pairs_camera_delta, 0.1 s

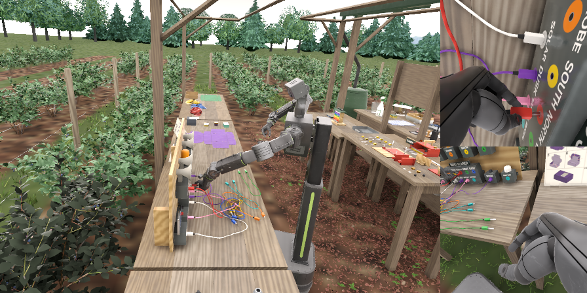R 385 -89 2334, 14 88 -45, -99 14 -2, 11, tips 12 22 105, 13 56 105, 5 37 62, -8 33 56, -17 33 50. L -147 234 1716, -76 5 64, -25 -94 -22, 0, tips 6 -30 103, 14 -48 106, 5 -37 53, -9 -36 47, -18 -35 43. Base. Camera 1739, 5 -93 -35

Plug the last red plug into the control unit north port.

R: position x=+0 y=+0 z=+0 grip=+1 thumb thumb_x=+0 thumb_y=-1 thumb_z=+0 index index_x=+0 index_y=+0 index_z=+0 middle middle_x=+0 middle_y=+0 middle_z=+0 ring ring_x=+0 ring_y=+0 ring_z=+0 little little_x=-1 little_y=+0 little_z=+0 | L: position x=-9 y=-3 z=+0 rotation rx=+0.2 ry=+0.0 rz=-1.5 grip=+1 thumb thumb_x=+9 thumb_y=-26 thumb_z=-12 index index_x=+5 index_y=+27 index_z=-15 middle middle_x=+0 middle_y=+0 middle_z=+0 ring ring_x=+0 ring_y=+1 ring_z=+0 little little_x=+0 little_y=+0 little_z=+0 | base forward=+0 left=+0 turn_left=+0.0
